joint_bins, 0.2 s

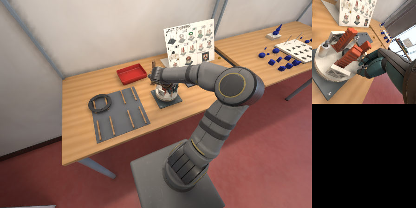R joints 74 35 77 120 -81 71 117, 438 -142 104, 1 -2 -100, 27 -96 2, 8, tips 13 29 105, 20 49 105, 6 49 105. Torso joints 523. Base. Camera 7 130 662, 55 -22 -80, -38 -93 0

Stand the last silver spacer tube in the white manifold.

128 128 128 128 128 128 128 0 127 120 130 129 132 129 128 132 129 128 128 128 128
